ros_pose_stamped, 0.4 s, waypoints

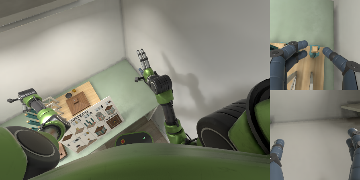R 529 -100 445, 96 25 -8, 7 2 100, 126, tips 0 -75 146, 12 74 147, -12 74 147. L 451 760 166, -29 57 -77, 89 45 0, 30, tips 0 25 146, 12 -23 146, -12 -23 146. Base. Head -8 64. Camera 94 -6 977, 43 -6 -90, -14 -99 0
right_pose: {position: {x: 0.5291, y: -0.0999, z: 0.4452}, orientation: {x: 0.447, y: 0.581, z: 0.539, w: 0.415}}
right_gripper: {position: 0.1261}
right_thumb: {thumb_x: 0.0000, thumb_y: -0.0749, thumb_z: 0.1456}
right_index: {index_x: 0.0115, index_y: 0.0737, index_z: 0.1467}
right_middle: {middle_x: -0.0115, middle_y: 0.0737, middle_z: 0.1467}
left_pose: {position: {x: 0.4509, y: 0.7602, z: 0.1658}, orientation: {x: -0.492, y: -0.801, z: -0.178, w: 0.292}}
left_gripper: {position: 0.0304}
left_thumb: {thumb_x: 0.0000, thumb_y: 0.0245, thumb_z: 0.1458}
left_index: {index_x: 0.0115, index_y: -0.0229, index_z: 0.1464}
left_middle: {middle_x: -0.0115, middle_y: -0.0229, middle_z: 0.1464}
base: {forward: 0.0000, left: 0.0000, turn_left: 0.000}
head: {pan: -0.138, tilt: 1.118}

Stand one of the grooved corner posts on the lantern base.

right_thumb: {thumb_x: 0.0000, thumb_y: -0.0748, thumb_z: 0.1456}
right_index: {index_x: 0.0115, index_y: 0.0736, index_z: 0.1468}
right_middle: {middle_x: -0.0115, middle_y: 0.0736, middle_z: 0.1468}
left_pose: {position: {x: 0.4507, y: 0.7594, z: 0.1525}, orientation: {x: -0.492, y: -0.801, z: -0.178, w: 0.291}}
left_gripper: {position: 0.0311}
left_thumb: {thumb_x: 0.0000, thumb_y: 0.0249, thumb_z: 0.1459}
left_index: {index_x: 0.0115, index_y: -0.0233, index_z: 0.1465}
left_middle: {middle_x: -0.0115, middle_y: -0.0234, middle_z: 0.1465}
base: {forward: 0.0000, left: -0.0001, turn_left: 0.000}
head: {pan: -0.139, tilt: 1.115}
